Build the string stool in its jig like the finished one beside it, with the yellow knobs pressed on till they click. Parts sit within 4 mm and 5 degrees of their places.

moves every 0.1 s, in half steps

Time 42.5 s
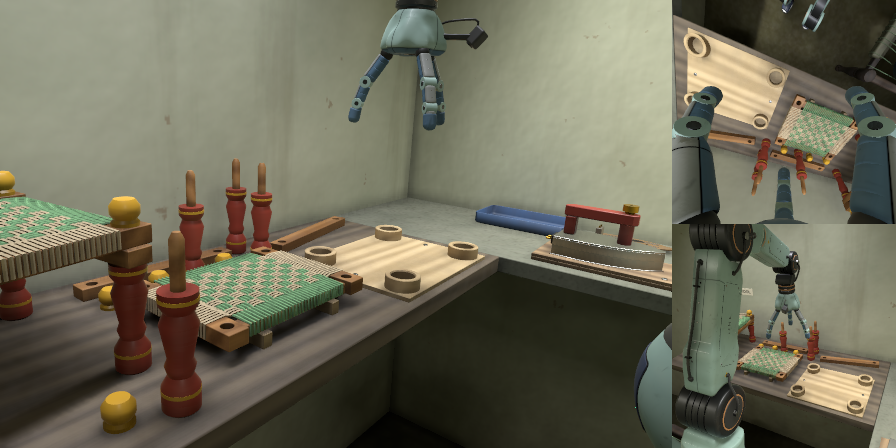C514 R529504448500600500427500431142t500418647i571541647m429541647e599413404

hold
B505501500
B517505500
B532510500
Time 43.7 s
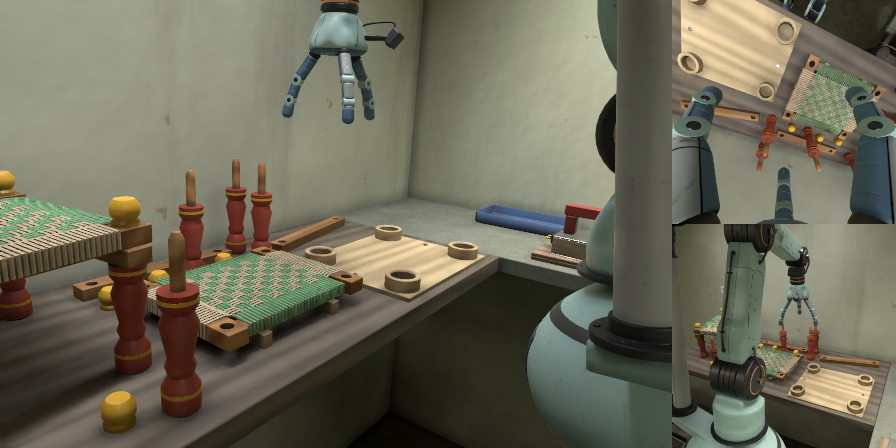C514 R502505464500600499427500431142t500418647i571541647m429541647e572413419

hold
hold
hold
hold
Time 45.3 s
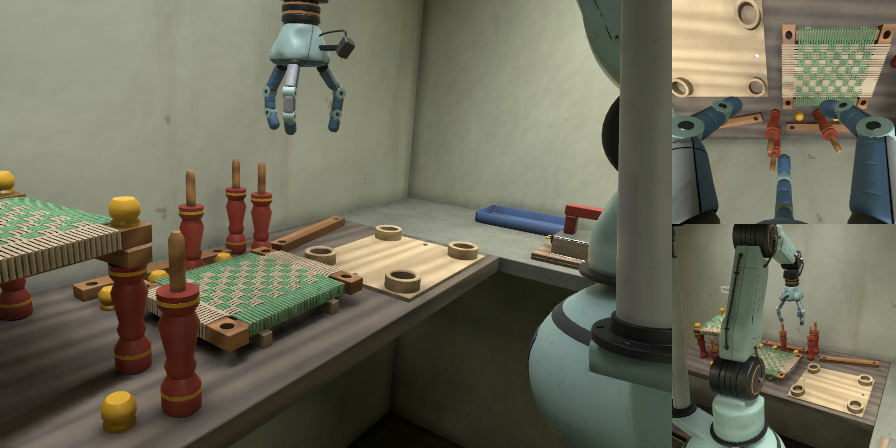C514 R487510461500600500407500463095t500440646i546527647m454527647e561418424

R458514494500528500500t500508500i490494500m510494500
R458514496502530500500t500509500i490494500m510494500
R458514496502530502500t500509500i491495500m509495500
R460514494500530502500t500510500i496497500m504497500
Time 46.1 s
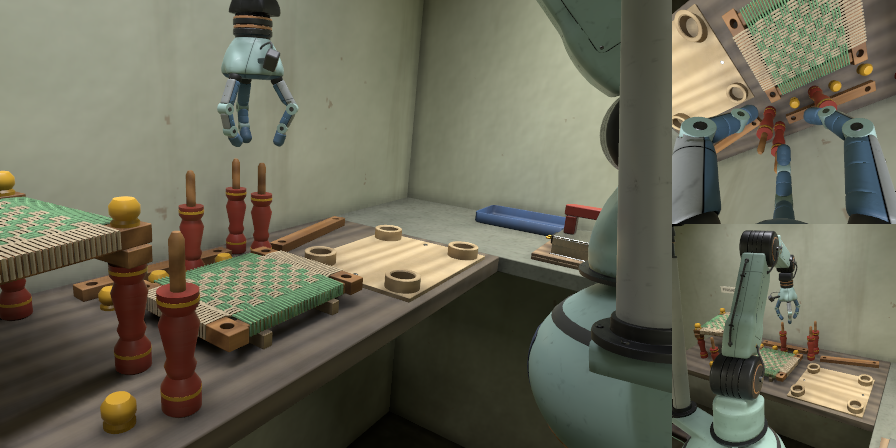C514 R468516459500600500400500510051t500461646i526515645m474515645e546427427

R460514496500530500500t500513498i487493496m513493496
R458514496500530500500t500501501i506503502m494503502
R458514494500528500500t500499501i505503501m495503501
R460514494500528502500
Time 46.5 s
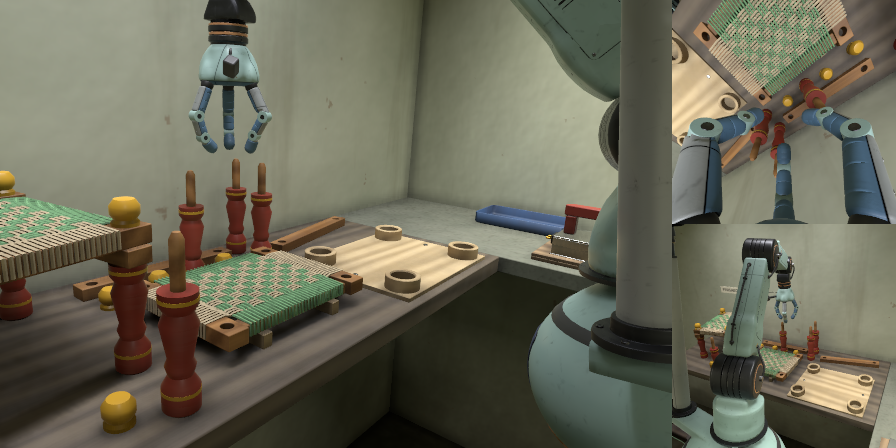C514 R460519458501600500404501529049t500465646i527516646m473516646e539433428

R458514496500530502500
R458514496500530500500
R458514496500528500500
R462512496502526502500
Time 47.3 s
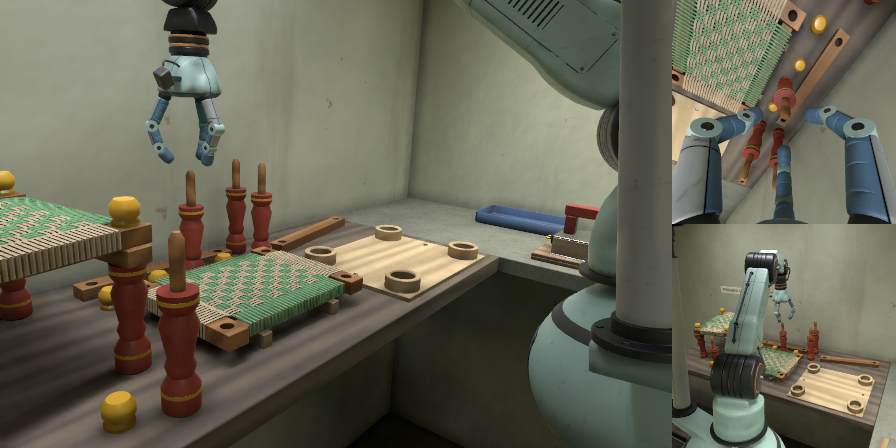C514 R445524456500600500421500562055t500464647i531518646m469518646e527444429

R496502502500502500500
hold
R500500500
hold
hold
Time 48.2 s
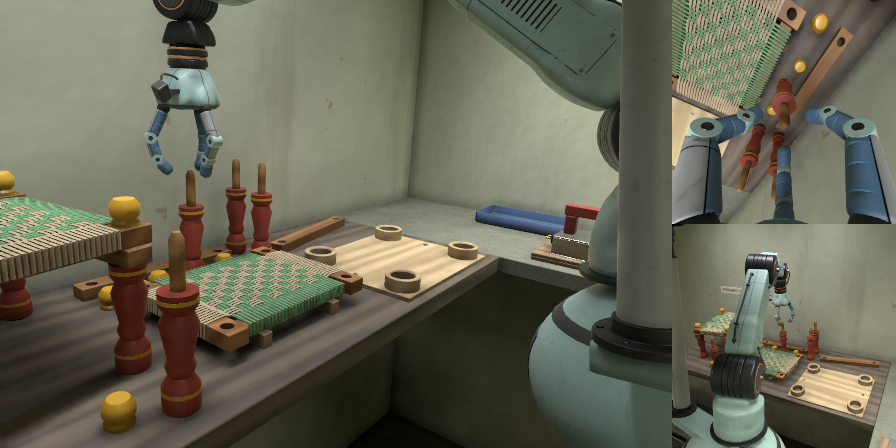C514 R445528455500600500421500562055t500464647i531518646m469518646e526446429

R500554496
R500556498
R500554498
R500550500t500506500i495497500m505497500
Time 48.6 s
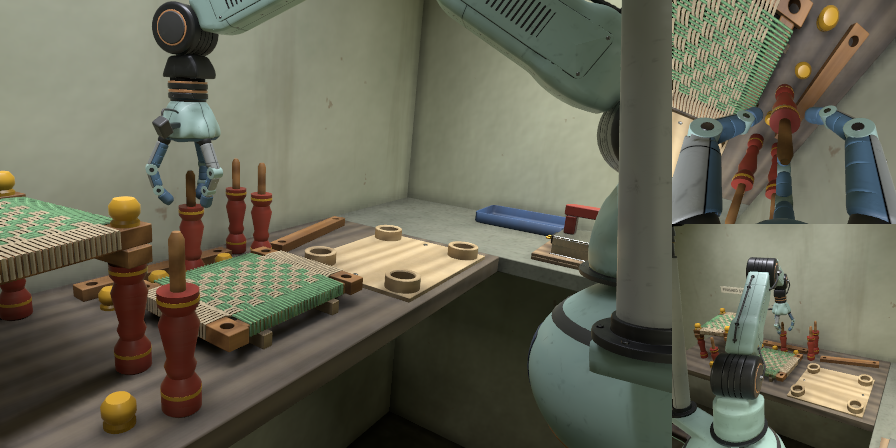C514 R445541455500600500421500562055t500465647i531518646m469518646e524449429

R500536500t500512500i490494500m510494500
R500522500t500512500i490494500m510494500
R498512500t500503499i498499499m502499499
Rt500505498i494496498m506497498
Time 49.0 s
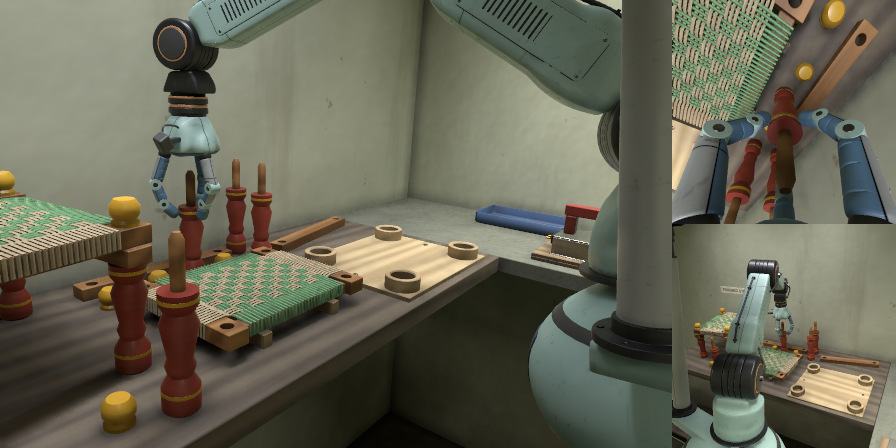C514 R445546455500600500421500562038t500474647i524514646m476514646e523451430

Rt500508497i490494496m510494496
Rt500509497i489494496m511494496
R500498500
R500488500
R502474500t500507497
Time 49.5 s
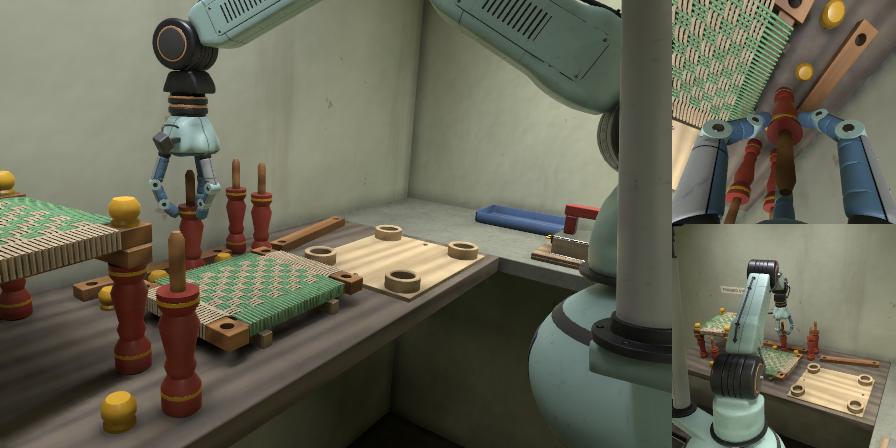C514 R445545455500600500421500562035t500475646i523513646m478513646e523451430

R506454499
R512440499
R530432499
R552436499
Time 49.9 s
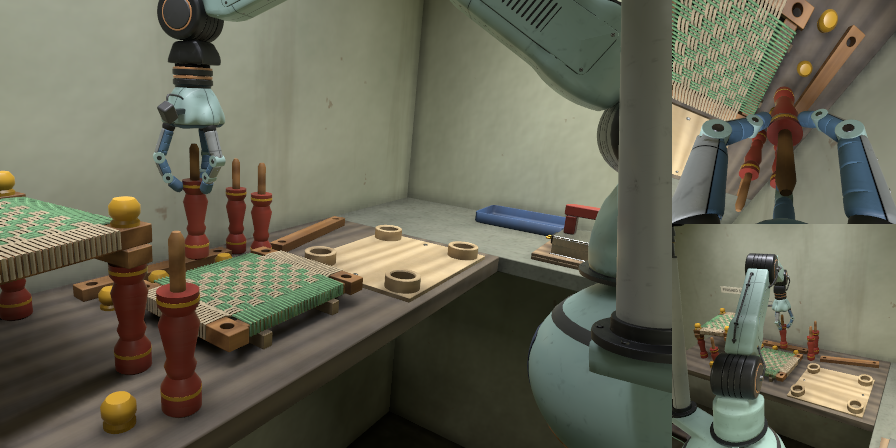C514 R448533455500600500421500562035t500475646i523513646m478513646e528444429

R579454498
R597476496
R605492495
R609500497
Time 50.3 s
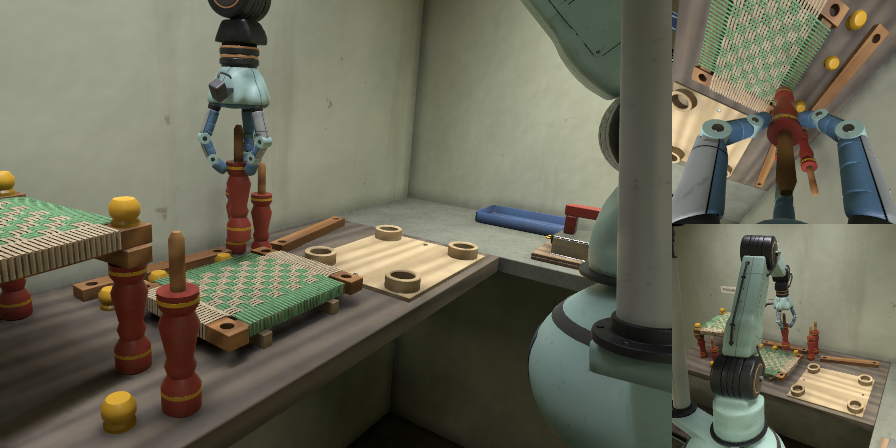C514 R468527454499600500422499562035t500475646i523513646m478513646e543429426

R609504497
R609504497
R609504495
R607504495
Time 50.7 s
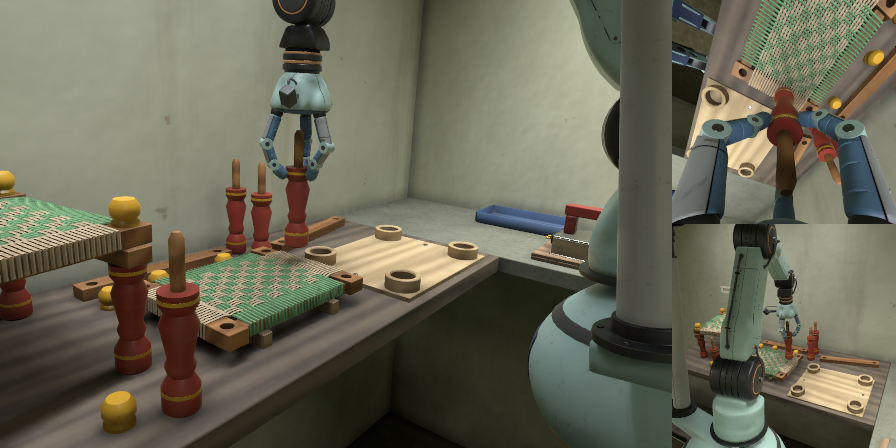C514 R492528454499600500421499562035t500475646i523513646m478513646e560418423

R607504497
R609504497
R607504497
R605504495
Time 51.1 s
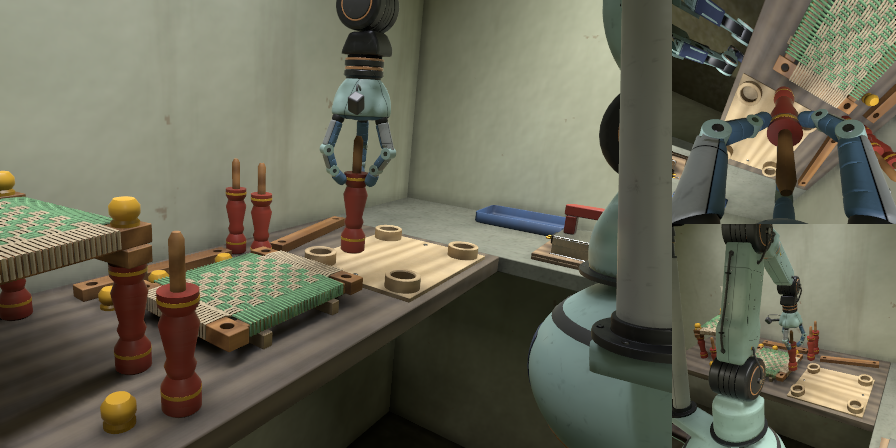C514 R515529453499600500422499562035t500475646i523513646m478513646e575412417

R595504496
R579508498
R552514499
R528520499
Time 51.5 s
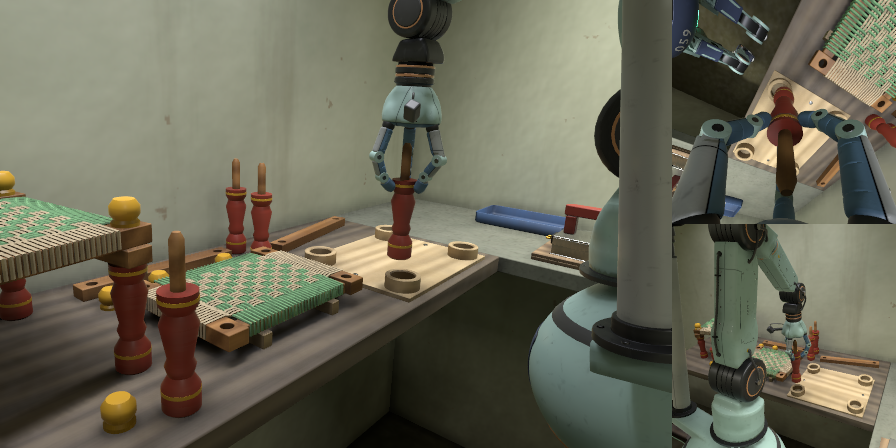C514 R531530453499600500422499562035t500475646i523513646m478513646e584410412

R510518501
R504514500
R500510500
hold
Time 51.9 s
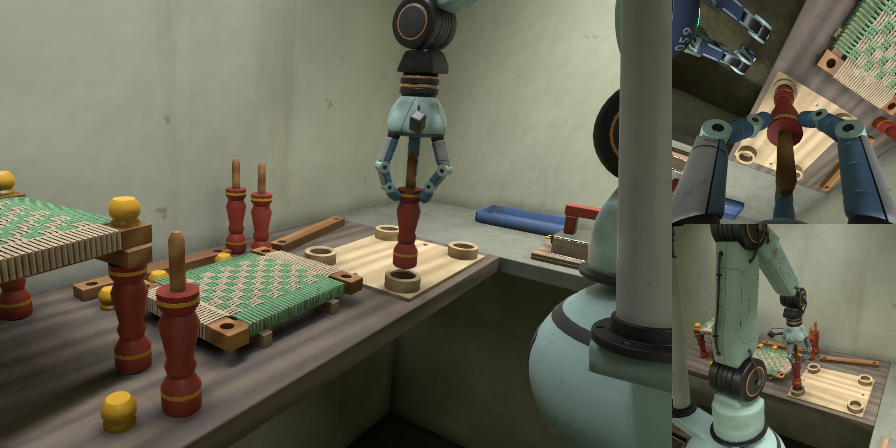C514 R534534453500600500422500562035t500475646i523513646m478513646e582410413

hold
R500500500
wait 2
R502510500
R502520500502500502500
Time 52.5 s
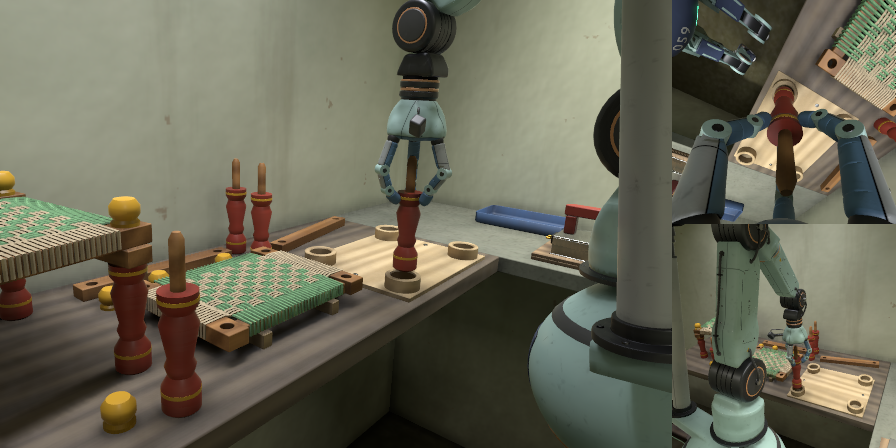C514 R534536453500600500422500562035t500475646i523513646m478513646e582410414

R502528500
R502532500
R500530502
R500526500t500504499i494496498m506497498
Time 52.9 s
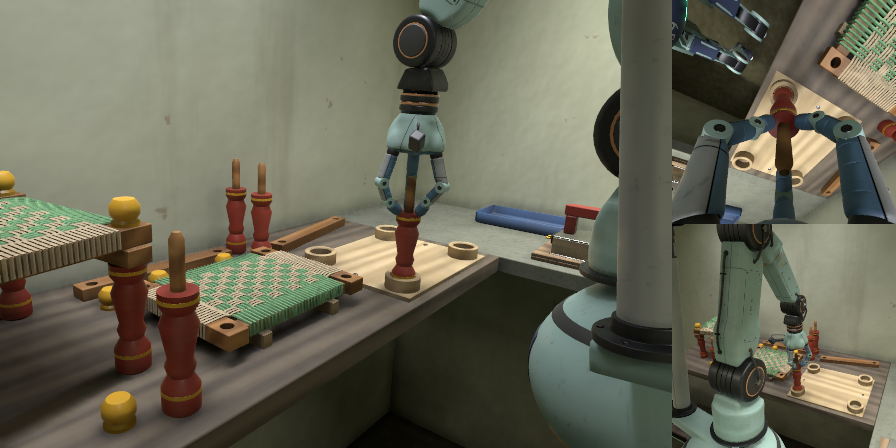C514 R534540453499600501422498562026t500480644i519511644m481511644e579411416

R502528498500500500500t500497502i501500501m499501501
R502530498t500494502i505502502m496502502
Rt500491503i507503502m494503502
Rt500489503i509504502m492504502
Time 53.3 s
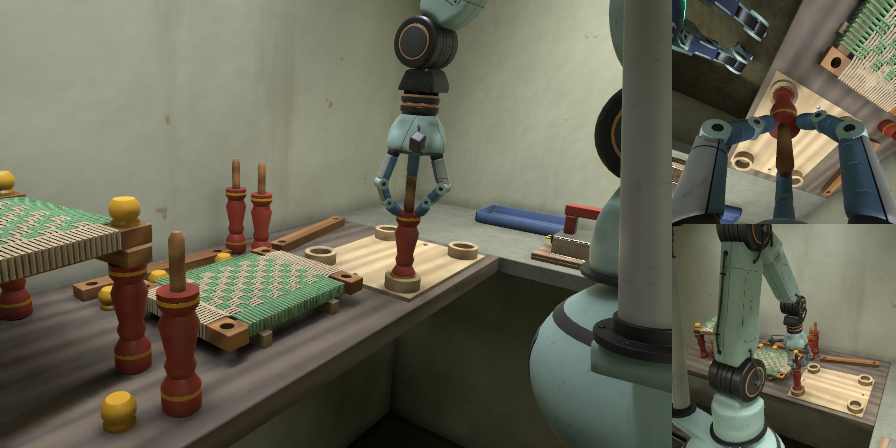C514 R534541453499600501422498562031t500481641i523514645m478513644e578411416

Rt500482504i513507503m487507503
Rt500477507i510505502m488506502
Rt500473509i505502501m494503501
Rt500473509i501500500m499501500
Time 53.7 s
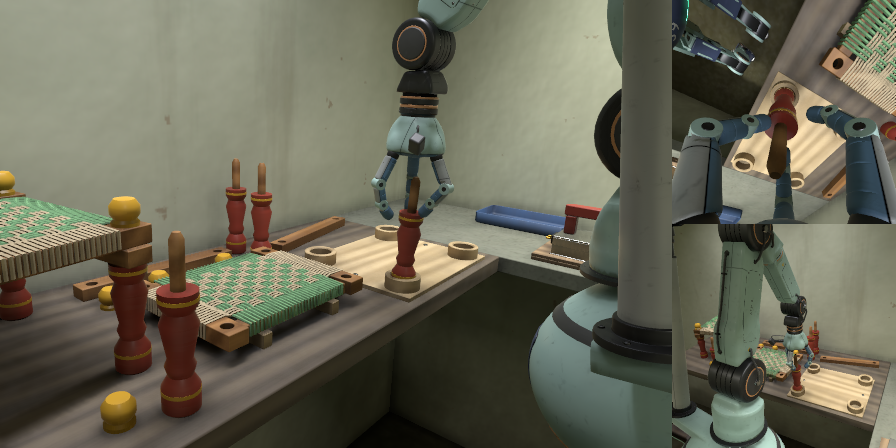C514 R534541453500600500422500562052t500473641i533518647m467519647e578412417

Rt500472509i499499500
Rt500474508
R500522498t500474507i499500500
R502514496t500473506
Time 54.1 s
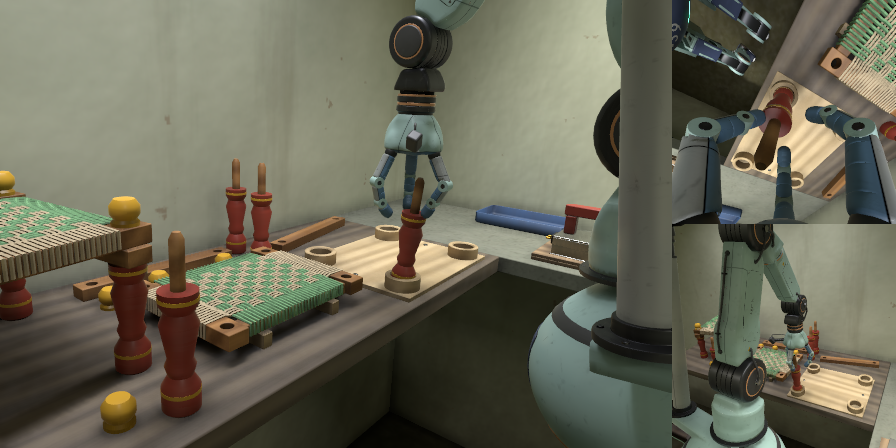C514 R534540453500600500422500562054t500468644i532518647m468519646e577412417

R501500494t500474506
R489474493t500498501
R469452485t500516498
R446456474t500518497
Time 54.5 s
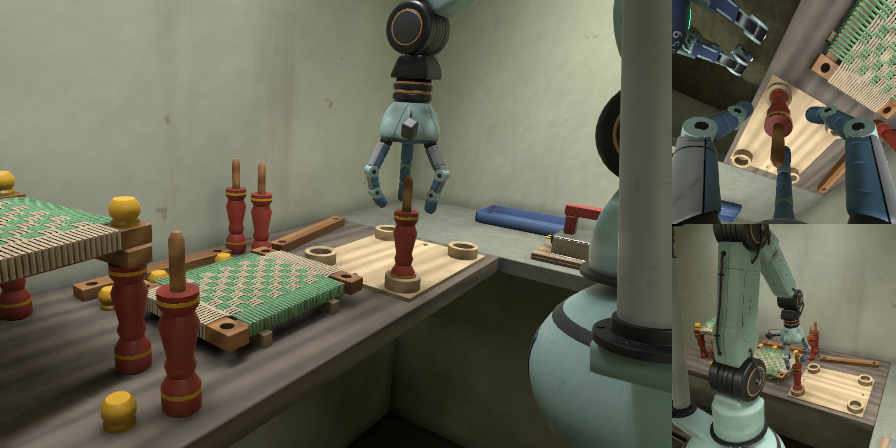C514 R530535450499600501422499562062t500456648i531518647m468519646e580411414

R427470464t500512497
R412480457t500505499
R411486451
R413488443t500501500
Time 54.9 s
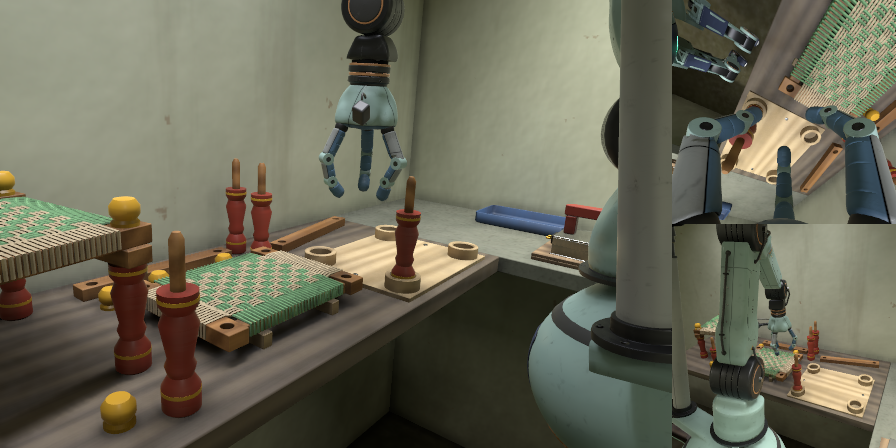C514 R514531442499600502422498562057t500464647i531518647m468519646e576412415

R418486433
R423486426
R430486418
R441486413498500500500
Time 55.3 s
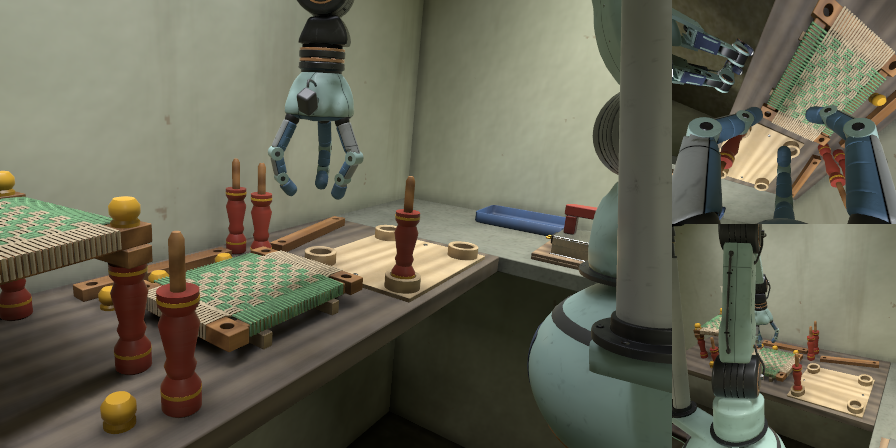C514 R495527423499600502422499562057t500464647i531518647m468519646e567414414

R447486410
R451486409
R451486407
R449486408
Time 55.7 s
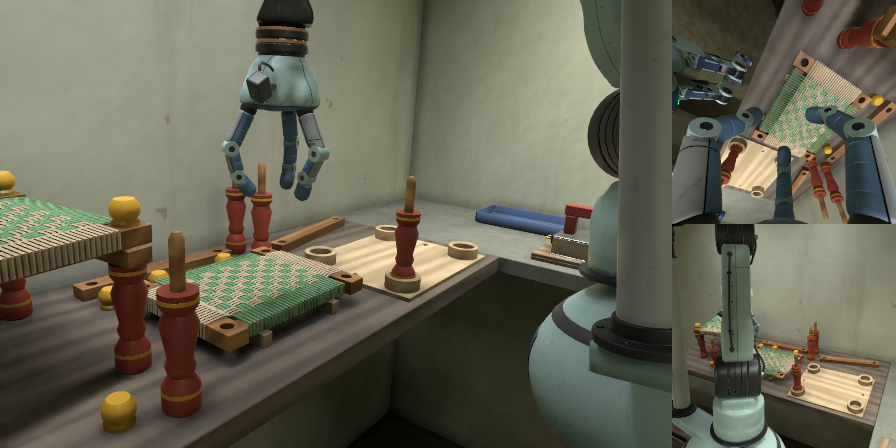C514 R485524403500600502422499562057t500464647i531518647m468519646e560416410

R449486408
R451486409
R451486409
R449486406498500500500
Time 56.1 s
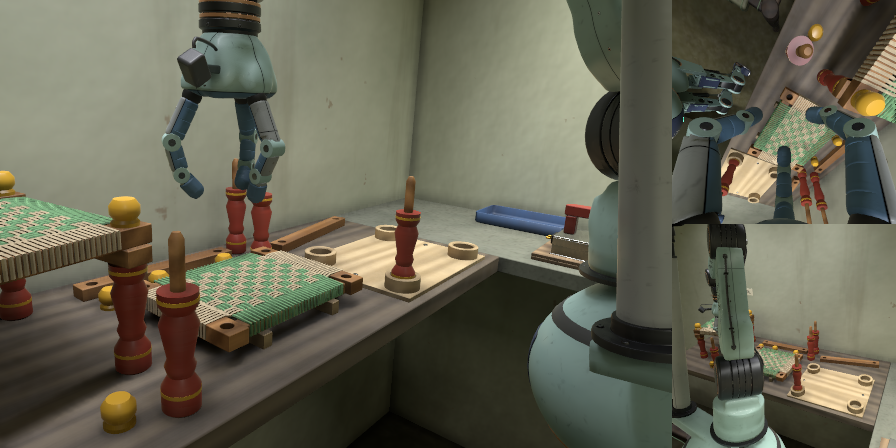C514 R474521383500600501422499562057t500464647i531518647m468519646e551419403

R453488411
R461494428
R470500443498500502500
R481510466
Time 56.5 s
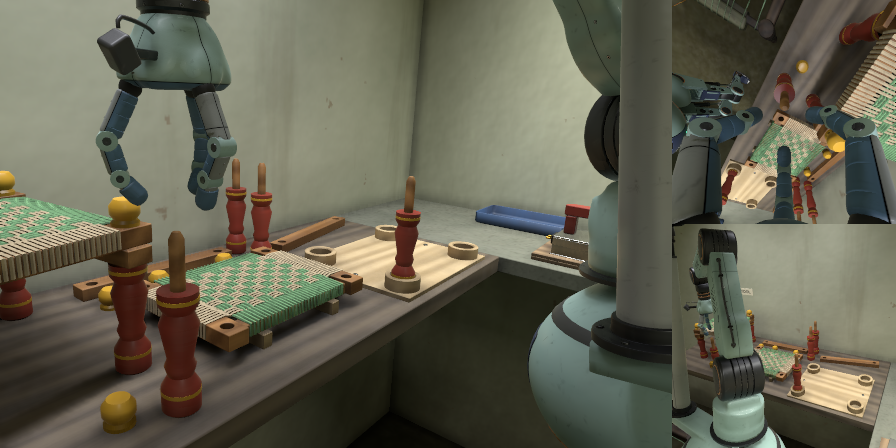C514 R467520369500600501422500562057t500464647i531518647m468519646e543424396

R490518483
R496518496
R498512500
R500506500
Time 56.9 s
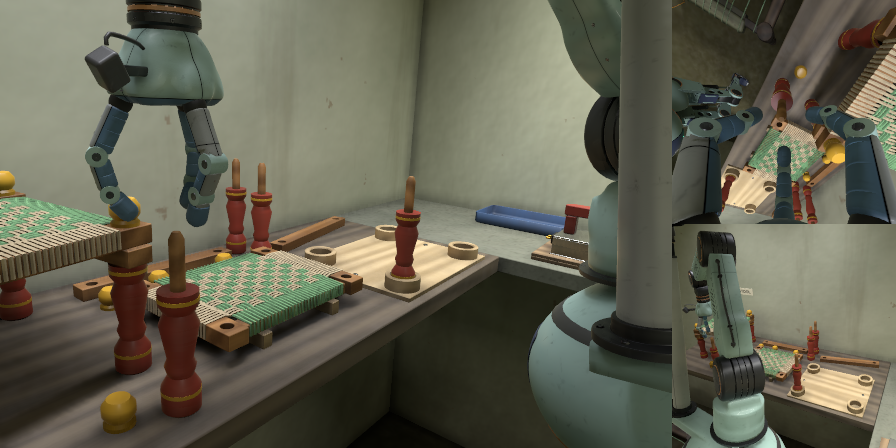C514 R466523367500600500422500562057t500464647i531518647m468519646e541426395

R500504500
hold
hold
R502508500
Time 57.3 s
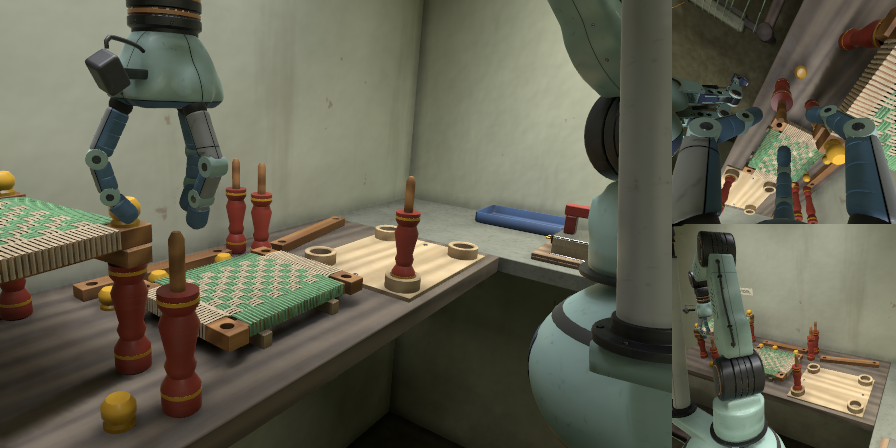C514 R466524367500600500422500562057t500464647i531518647m468519646e541426395

R502520500
R504536498
R504548498
R504554498
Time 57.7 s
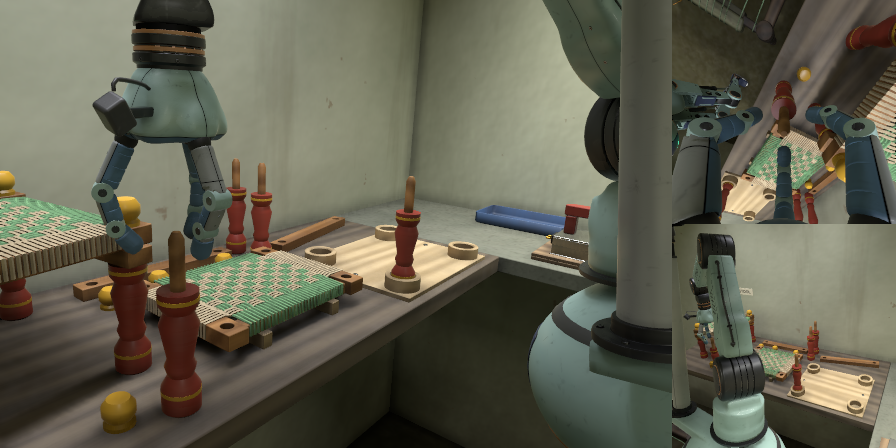C514 R467532367500600500422500562057t500464647i531518647m468519646e539427394

R502556500
R502554500
R500550500t500506500i495497500m505497500
R500538500t500512500i490494500m510494500
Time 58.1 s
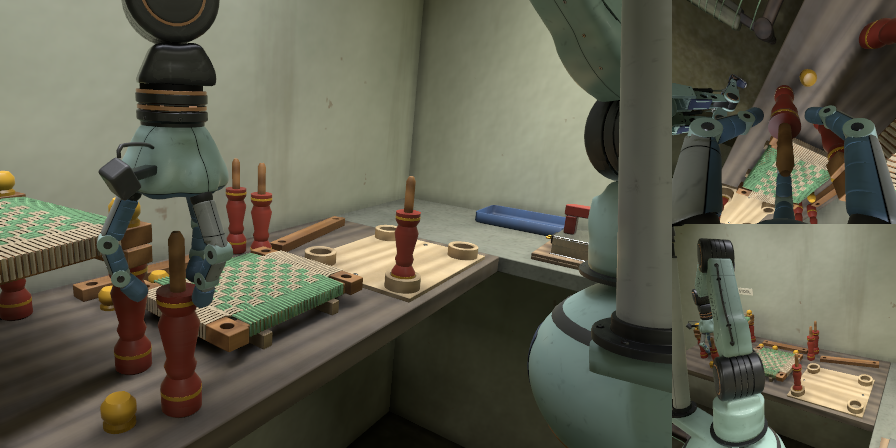C514 R467542367500600500422500562055t500465647i531518647m469518646e535431393

R500526500t500512500i490494500m510494500
Rt500505500i495497500m509495500
R500502500t500501500m504498500
Rt500503498i496498498m503498498
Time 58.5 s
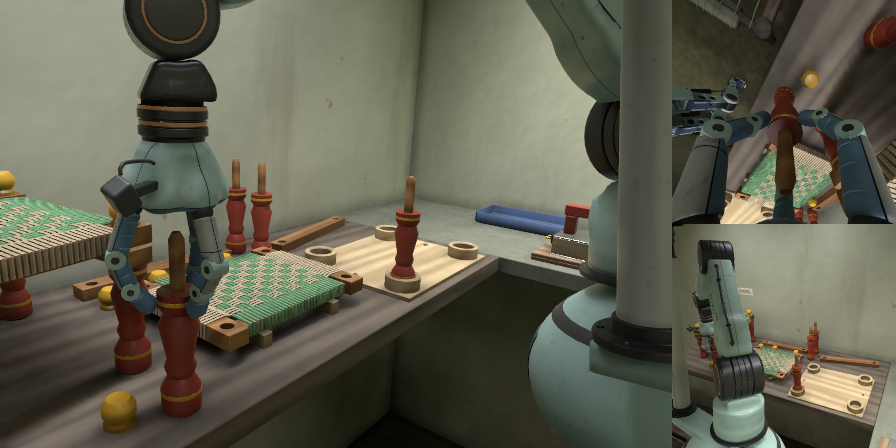C514 R467545367500600500422500562037t500474647i524513647m477513647e533432393

Rt500507497i491495496m506496497
hold
R500488500m507496497
R502474500
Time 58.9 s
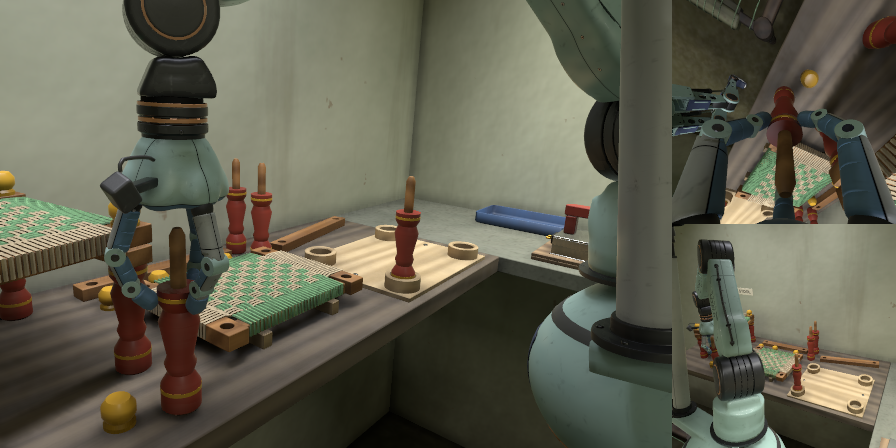C514 R467544367500600500422500562036t500475646i523513646m477513646e534432393

R502454504t500506498m508496497
R505438511i492495497
R513434527t500508498i491495497m509495497
R523438547t500508497i489494496m510495496
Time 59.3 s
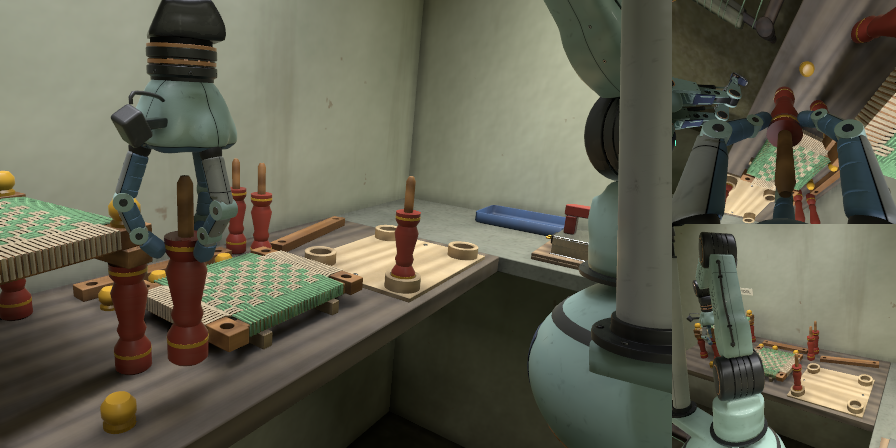C514 R468533369499600500422499562035t500475646i523513646m477513646e540427396

R533456570m510494496
R541476589t500508497
R544494597
R546502599500500498500
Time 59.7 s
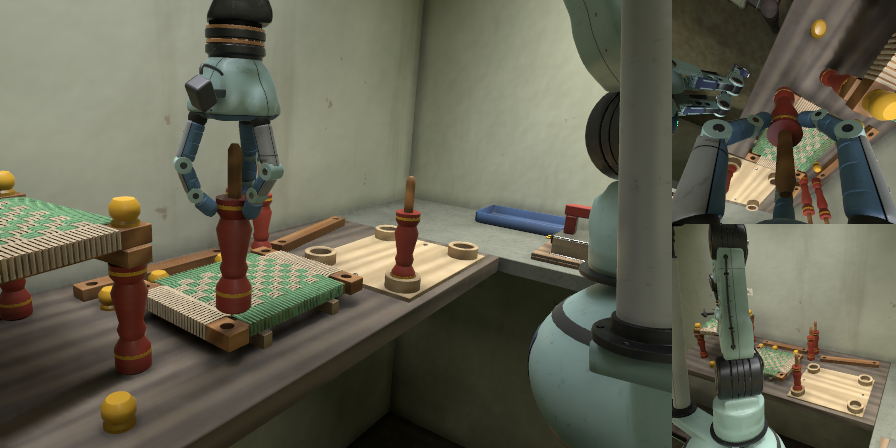C514 R476527387499600500422500562035t500476646i522513646m477513646e550420404

R546504597
R544504597
R544506597
R546506599
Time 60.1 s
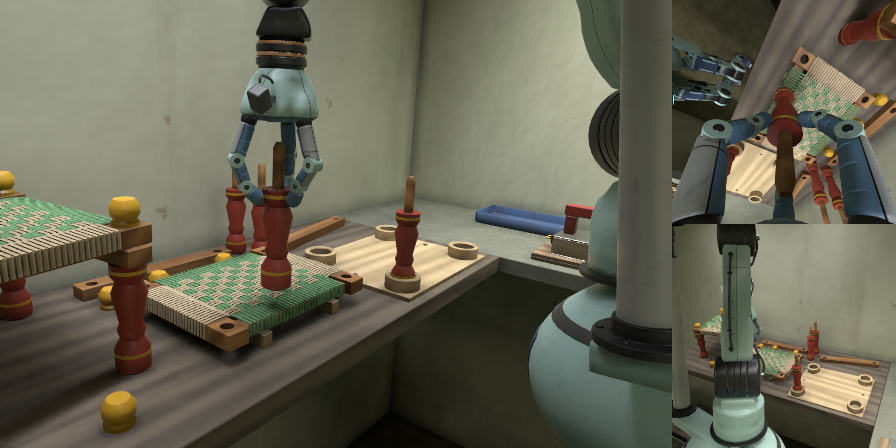C514 R486528409500600499422500562035t500476646i522513646m477513646e559416411

R546506599
R546504597
R546504599
R546504599
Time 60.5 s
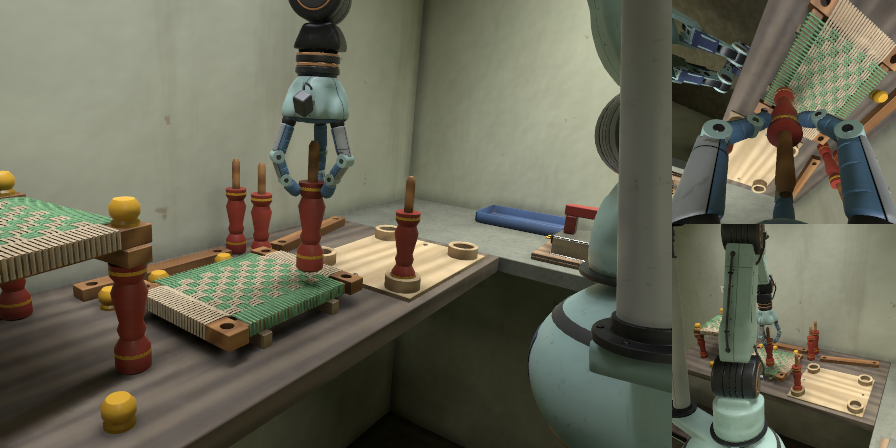C514 R497529433500600499422500562035t500476646i522513646m477513646e565415416

R546506599
R548506599
R550504598
R553504592
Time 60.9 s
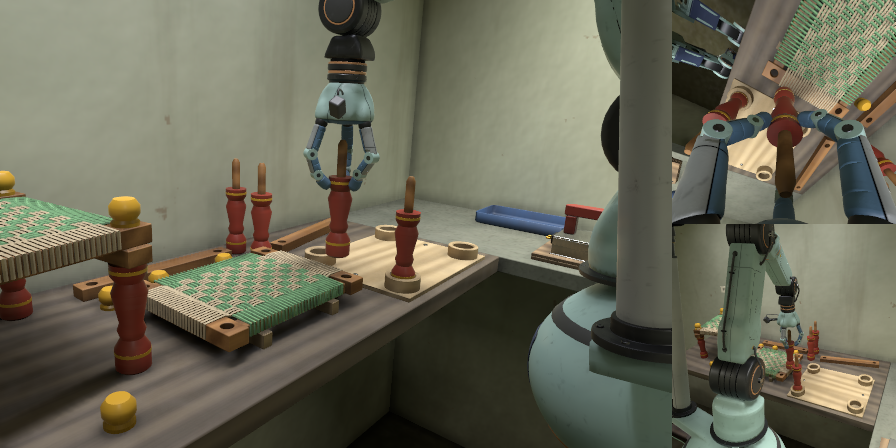C514 R507530454500600499422500562035t500476646i522513646m477513646e568415420

R559504589
R567506587i490493496m511495496
R572506582
R577504574
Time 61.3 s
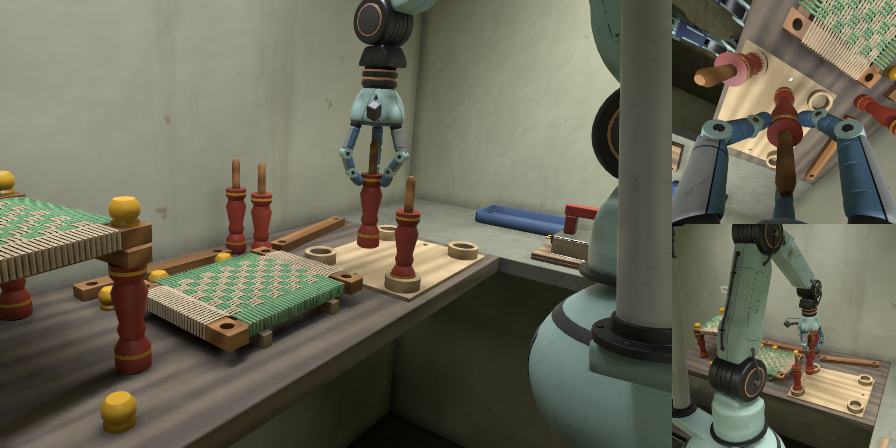C514 R520531471499600499422500562035t500476646i523513646m477513646e571415424

R583504571
R588504565
R589506557
R591504552
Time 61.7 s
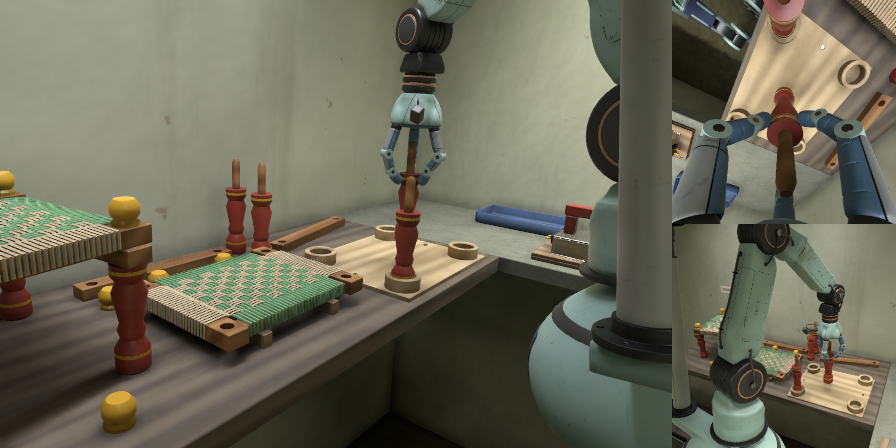C514 R541533487499600500422499562035t500476646i523513646m478513646e575415427

R598504546
R598504540
R595504536
R587504533
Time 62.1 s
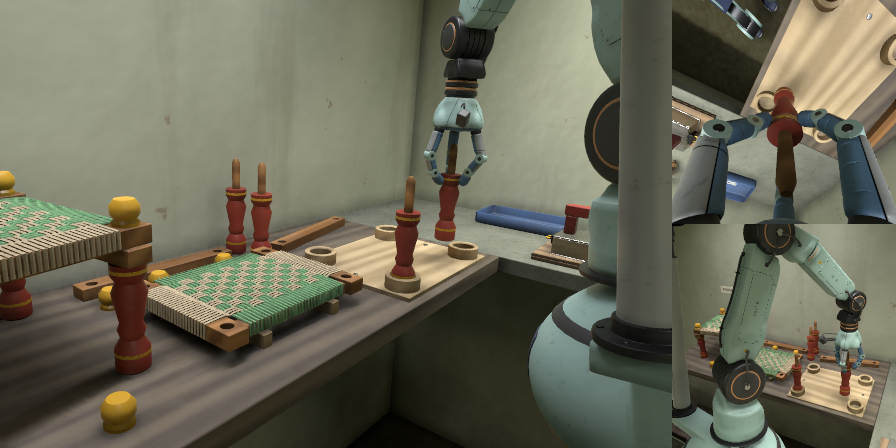C514 R559533494499600500422499562035t500476646i523513646m478513646e579415430

R568504525
R546502519
R529500511
R516500506
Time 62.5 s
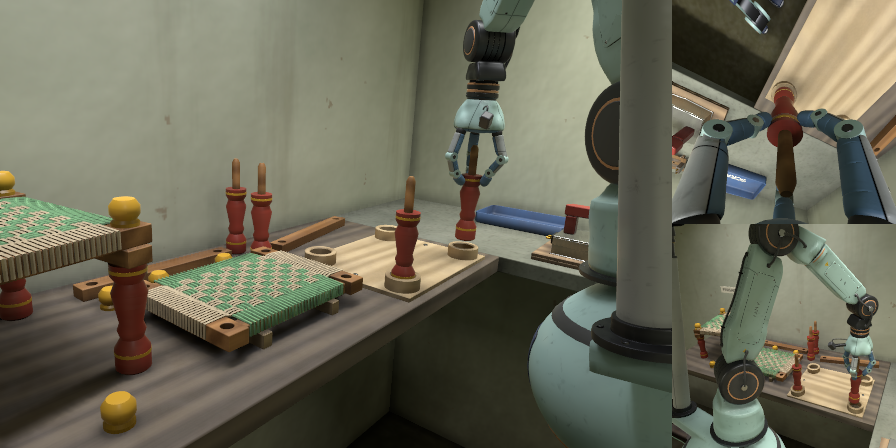C514 R571534499499600500422499562035t500476646i523513646m478513646e581415432

R510500503500500498500
R506500503i489494495m510493495
R502500502
hold
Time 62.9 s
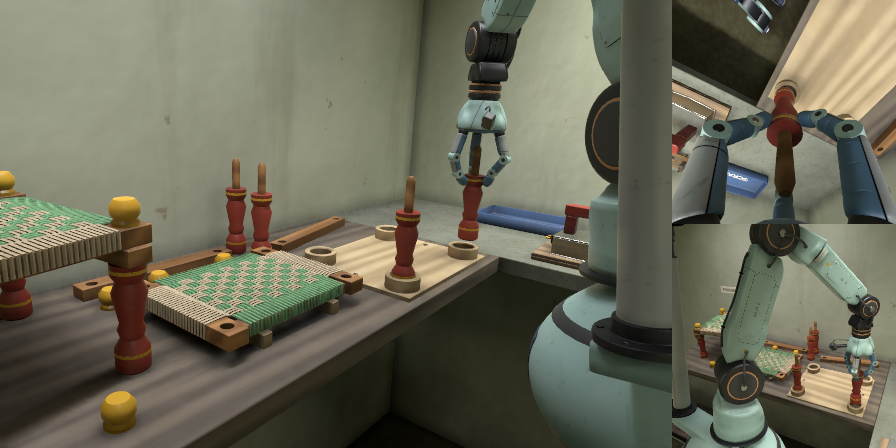C514 R572534500500600500422500562035t500476646i522513646m477513646e581415433

hold
hold
R496510502
R493520505502500502500
R495530506
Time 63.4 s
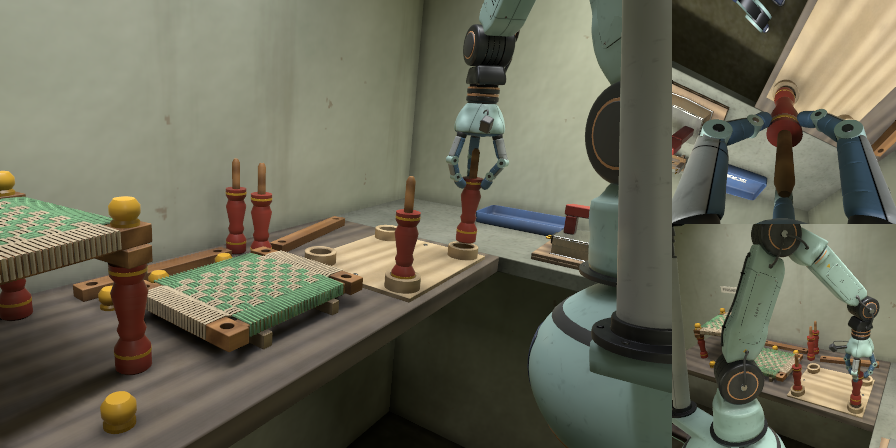C514 R571536500500600501422499562035t500476646i522513646m477513646e581416435

R498532502502500502500
R500530500
R500526500t500506498i492496497m508496497
R500518500t500502499i497498499m503499499
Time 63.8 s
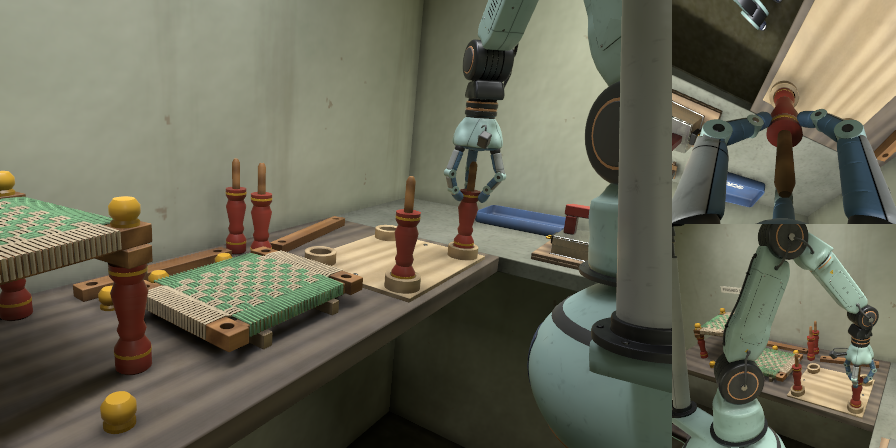C514 R571543500499600501422498562035t500476646i522513646m477513646e580418439

R500508500t500499500i501500500m499500500
R500502500t500497500i503501500m497501500
Rt500495500i504502500m496502500
Rt500489500i508505500m492505500
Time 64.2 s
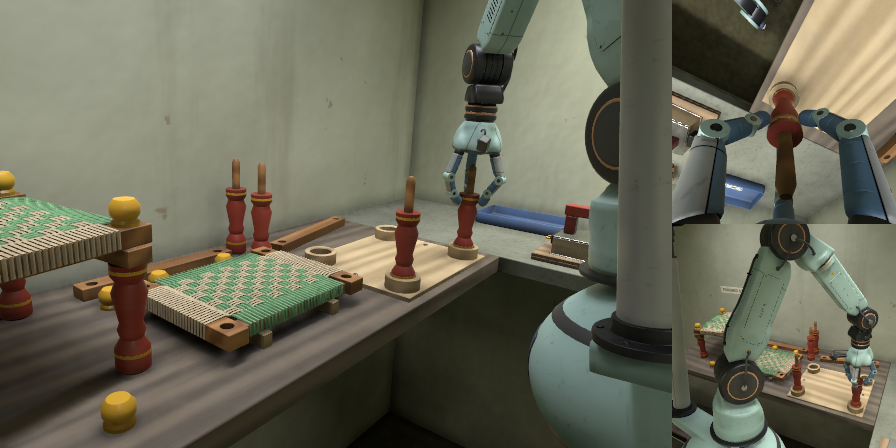C514 R571544500499600502422498562041t500473646i525514646m474514646e580418439

Rt500491500m494504500
Rt500495500i504503500
hold
R498490500
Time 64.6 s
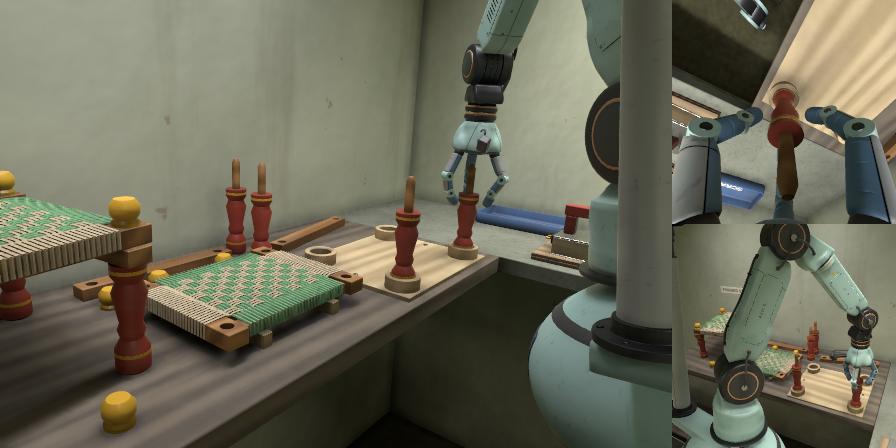C514 R571544500499600502422498562056t500464646i531518646m469518646e580418439

R496480496
R483474486
R466472476
R443474464
